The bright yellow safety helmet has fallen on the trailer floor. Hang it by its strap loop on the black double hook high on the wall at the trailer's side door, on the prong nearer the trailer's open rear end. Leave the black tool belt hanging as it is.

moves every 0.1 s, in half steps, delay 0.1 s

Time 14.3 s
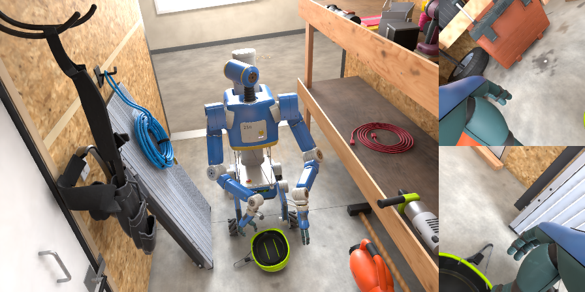C533 R499867567525597498404524489054t515512624i521581626m504582625e458801633 L569850540500600500495500600096t515512623i521394624m504394625e606795639

R500540500e500544500 L500538502e500544500
R500542502e500544500 L500542500e498544498
R500542502e500542500 L500542500e498542498
R500540500e500542500 L500538500e498542498
R500538500e500544500 L500536500e500542498
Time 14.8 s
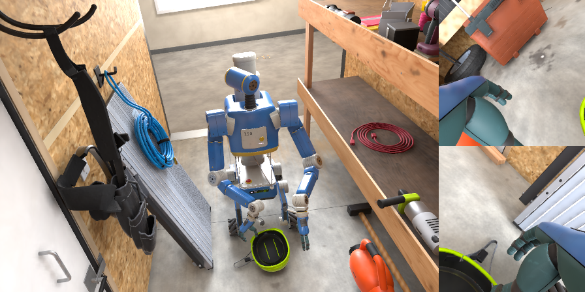C533 R499878567525597498404524489054t515512624i521581626m504582625e458812634 L569861540500600500495500600096t515512623i521394624m504394625e606806639

R500532500e498544500 L498532502e502542498
R500528502e498542500 L500528502e502540498
R500520500e498530500 L500520500e500530498
R500514500e500518500 L500514500e500518498
Le498508500
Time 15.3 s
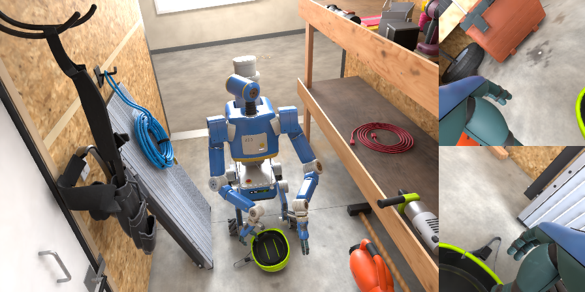C533 R499887567525597498404524489054t515512624i521581626m504582625e458823634 L569870540500600500495500600096t515512623i521394624m504394625e606816639

hold
hold
hold
R502514498
R506528496500498500500
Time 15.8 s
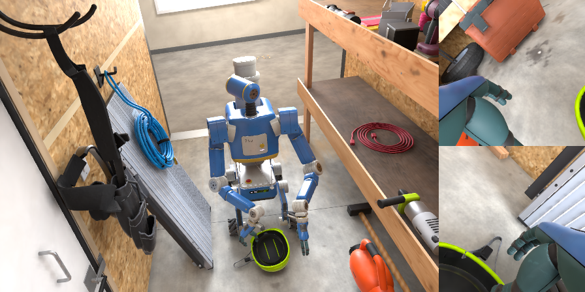C533 R499888567525597498404524489054t515512624i521581626m504582625e458824633 L569871540500600500495500600096t515512623i521394624m504394625e606817639

R510542497
R512550497
R514554497500500502500
R516554497
R516554497
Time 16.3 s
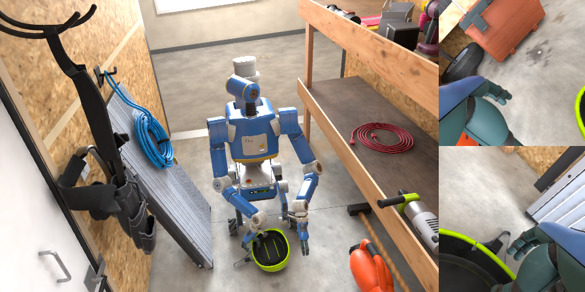C533 R502901566524597499404523488054t515512624i521581626m504582625e464823632 L569871540500600500495500600096t515512623i521394624m504394625e606817639

R514552499
R514546499
R512538501
R510528501
R506520500
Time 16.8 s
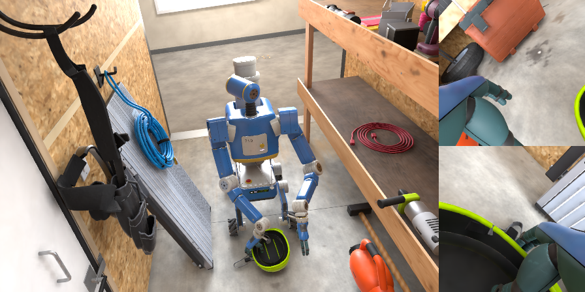C533 R505914566524597499403523488054t515512624i521581626m504582625e475820628 L569871540500600500495500600096t515512623i521394624m504394625e606817639

R504510500
hold
hold
hold
hold
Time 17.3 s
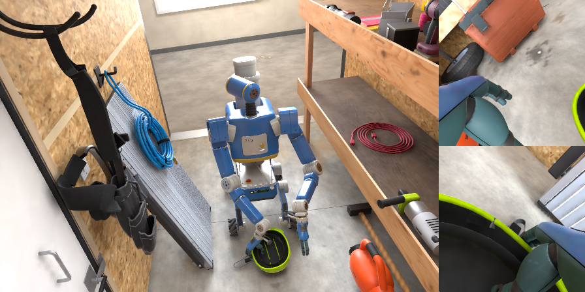C533 R506916566524597499403523488054t515512624i521581626m504582625e478819627 L569871540500600500495500600096t515512623i521394624m504394625e606817639

hold
Rt500506500i500495500m500495500
hold
Rt500506500i500495500m500495500
Rt500504500i500494500m500495500
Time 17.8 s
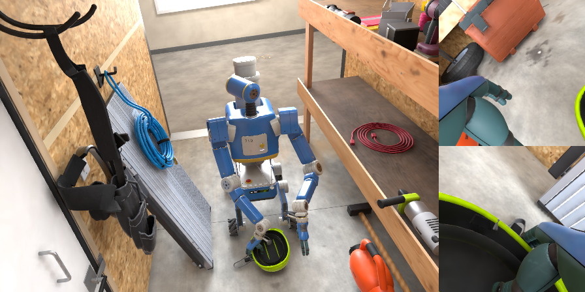C533 R506916566524597499403523488045t515517624i521577626m504577625e478819627 L569871540500600500495500600096t515512623i521394624m504394625e606817639

Rt500503500i500494500m500496500
Rt500503500i500494500m500496500
Rt500503500i500494500m500496500
Rt500504500i500494500m500496500
Rt500504500i500496500m500496500
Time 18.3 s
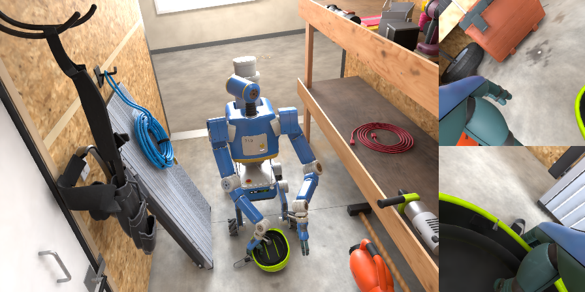C533 R506916566524597499403523488033t516522624i521569626m504571625e478819627 L569871540500600500495500600096t515512623i521394624m504394625e606817639

Rt500504500i500500499m500496500
Rt499504500m500496500
Rt499504500i500501500m500496500
Rt500504500i500501500m500496500
Rt500504500m500501500
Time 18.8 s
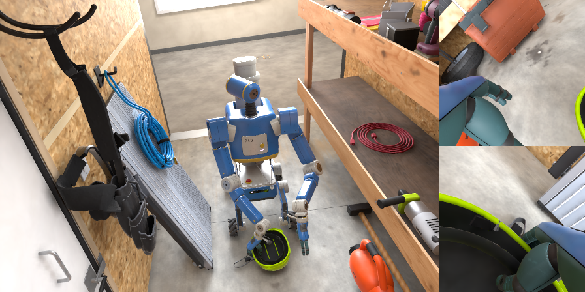C533 R506916566524597499403523488024t515528624i521568625m504565625e478819627 L569871540500600500495500600096t515512623i521394624m504394625e606817639

Rt500504500m500501500
Rt500504500
Rt500504500i500501500
Rt500504500
Rt500506498i500496499m500497499
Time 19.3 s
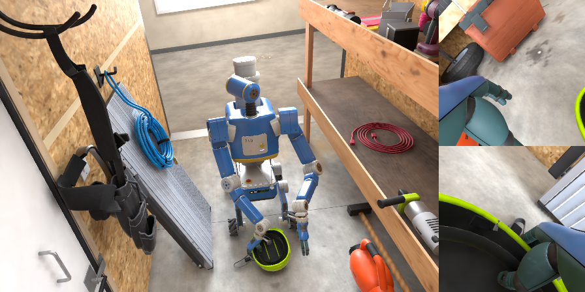C533 R506916566524597499403523488019t515533624i521569625m504566625e478819627 L569871540500600500495500600096t515512623i521394624m504394625e606817639

Rt502520492i500486496m500491497
Rt504532484i499477492m500486494
Rt504533482i499476491m500485494
Rt503531484i499476491
R500494498t503529485
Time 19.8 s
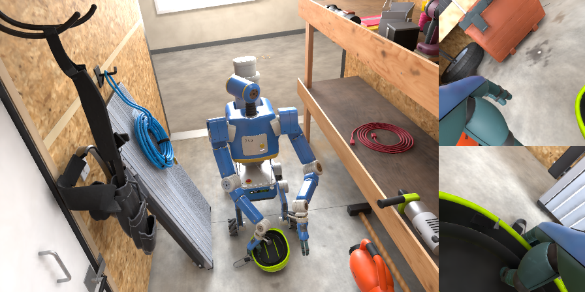C533 R506916566523597499403523488011t516539622i521566625m503565625e478819627 L569871540500600500495500600096t515512623i521394624m504394625e606817639

Rm501485494
hold
hold
hold
hold
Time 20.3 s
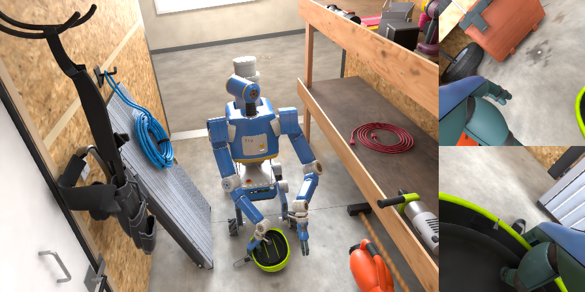C533 R506916566522597499403522488011t516539622i521567625m503565625e479819627 L569871540500600500495500600096t515512623i521394624m504394625e606817639

R502492498
hold
hold
hold
R500494498
R500488498t502529485i499475490m502485493e492494497 L500490500e500492498
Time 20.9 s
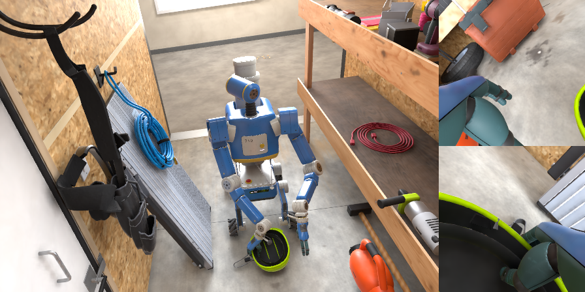C533 R506916566522597499403522488011t516539622i521567625m503565625e479819626 L569871540500600500495500600096t515512623i521394624m504394625e606817639

R500480500e492484497 L500482500e500484498
R500470500e494476500 L500470500e500474500
R500460500500500496500e494470504 L498464502e498468500
R500454500500500494500e492464503 L498458502e500460500
R500448500e490460503 L500450502e500454498
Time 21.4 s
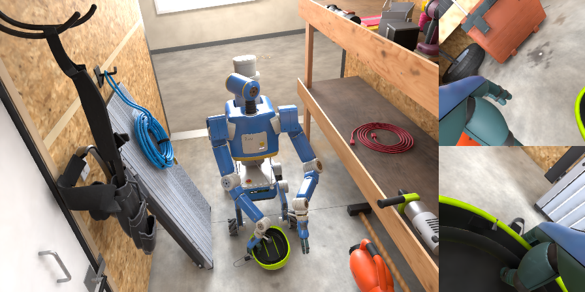C533 R506911565523597499403522488011t516539622i521566625m505565625e478814626 L569866540500600500495500600096t515512623i521394624m504394625e606813639

R500442500e488460505 L500442500e502454498
R500440500e488462505 L500442500e500456498
R498448500e494460502 L500448500e500456498
R500450500t502528486e496458500 L500452502e500456498
R500454502e498456500 L500456502e498458500
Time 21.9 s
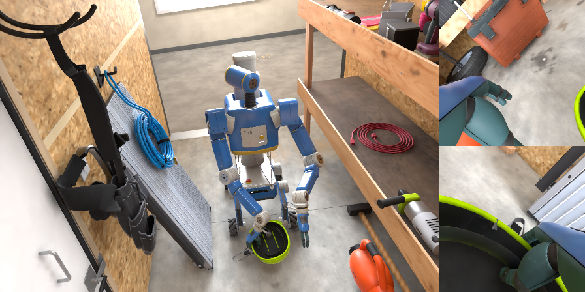C533 R506897565524597499403523488011t516539622i521566625m505565625e476803627 L569853540500600500495500600096t515512623i521394624m504394625e607801638

R500448500e496456500 L500452502e498454500
R500448500e496456500 L500450500e500454498
R500450500e498456500 L500452500e500456498
R498452502e498456500 L498454502e498456498
R500450500e498456500 L498450502e498454498
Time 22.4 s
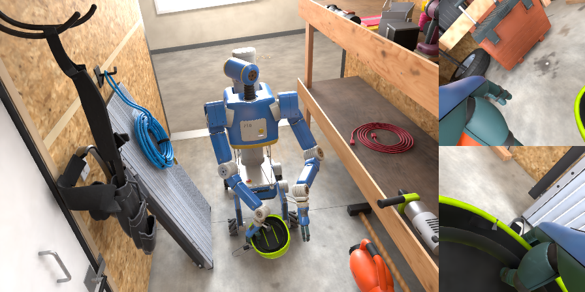C533 R506886565524597499403523488012t516539622i521566625m505565625e476791627 L569841540500600500495500600096t515512623i521394624m504394625e607789639

R500450500e498456500 L500450500e500454498
R500450500e498458500 L500452500e500456498
R500448500e496456502 L500450502e500456498
R498452502e498456500 L498452502e498456500
R498452502e498454500 L500454502e498454498
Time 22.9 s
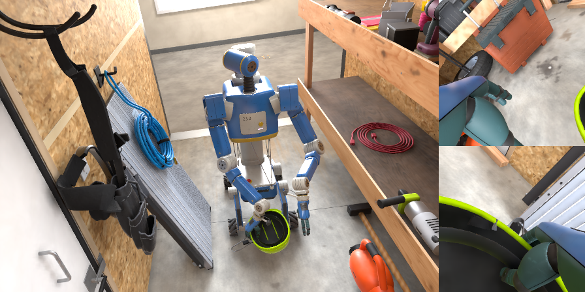C533 R507874565524597499403523488012t516539622i521566625m505565625e476780627 L569829540500600500495500600096t515512623i521394624m504394625e607777639

R500446500e496454500 L500450502e500454498
R502446500e496456500 L500448502e500454498
R500450500e496456500 L500450500e500454498
R498452502e498456500 L500454500e498456498
R500450500e498454500 L498452502e498454498
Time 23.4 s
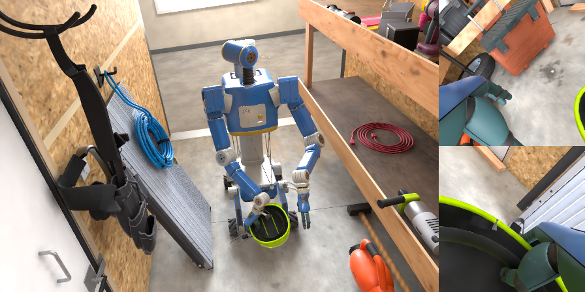C533 R506862565524597499403523488012t516539622i521566625m505565625e476767627 L569817540500600500495500600096t515512623i521394624m504394625e607765639

R500450500e498454500 L498452502e498454498
R500448500e498454500 L500450502e500454498
R500448500e496456500 L500450502e500454498
R500448502e496456500 L500450502e500456498
R498452500e498456500 L498452500e498456498
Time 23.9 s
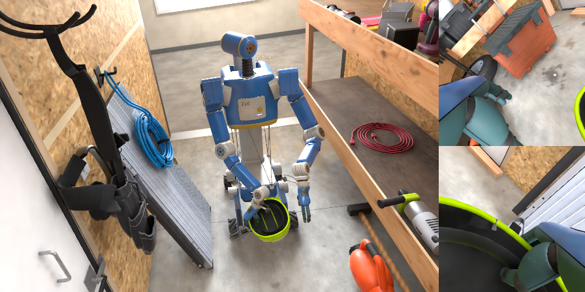C533 R507850565524597499403523488012t516539622i521566625m505565625e476755627 L569805540500600500495500600096t515512623i521394624m504394625e607753639

R498458502t502527487m500484493e502454498 L498458502e496458498
R500464500e506454494 L498466502e496460500
R500472500e506468494 L500476502e498472500
R502482500t503523489i499477490m500484493e502486496 L500484502
Re496500500
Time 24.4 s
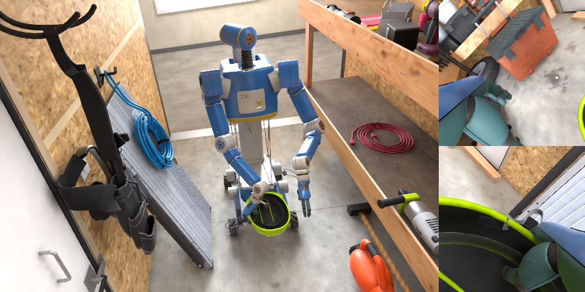C533 R506841565524597499404524488005t514543621i521563624m505563624e478744626 L569796540500600500495500600096t515512623i521394624m504394625e606743639

hold
Rt504525487m500486493
hold
hold
hold
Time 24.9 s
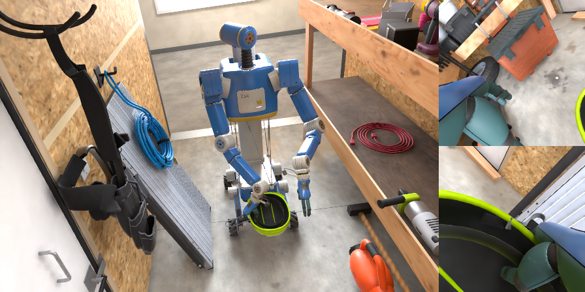C533 R506841565524597499403523488005t515541622i516562624m504561624e478744626 L569796540500600500495500600096t515512623i521394624m504394625e606742639

R488468497498496500500
R476440494494494504500
R464414492491490507500t501525487i504477490
R461398491491488511500
R459392489491488511500e431504505
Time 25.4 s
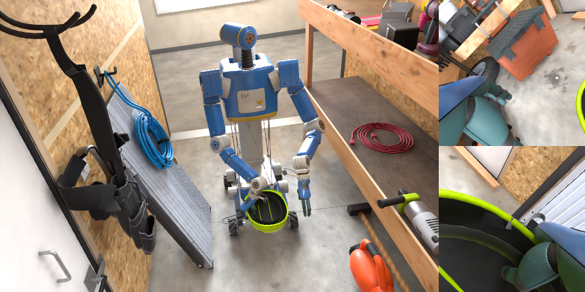C533 R502831564520598497403519484005t515541622i516562624m504561624e468747630 L569796540500600500495500600096t515512623i521394624m504394625e606742639

R459390487489488511500e436498498
R457390487489488511500e438492494
R459392489491488511500e445488490
R457392489491488511500e447484486
R457392489491488511500e449480484
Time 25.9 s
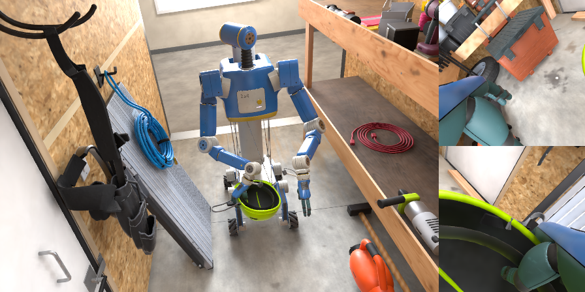C533 R491804561507599489404504472005t515541622i516562624m504561624e451746631 L569796540500600500495500600096t515512623i521394624m504394625e606742639

R457392489489488511500e451476483
R459392489489488513500e453472481
R459392489491488513500t500525488i504477489m500487494e459476485
R459394489491488511500e491508515
R457394489491488511500e517530539
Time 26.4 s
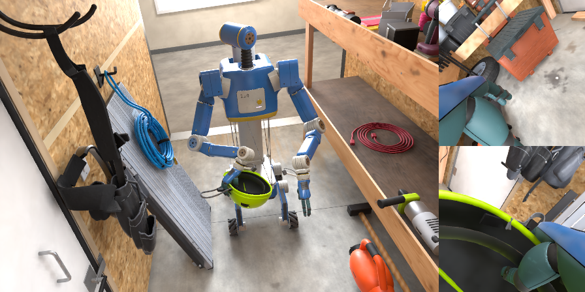C533 R479777557496598480408489462005t515541622i516562623m504561624e438740627 L569796540500600500495500600096t515512623i521394624m504394625e606742639

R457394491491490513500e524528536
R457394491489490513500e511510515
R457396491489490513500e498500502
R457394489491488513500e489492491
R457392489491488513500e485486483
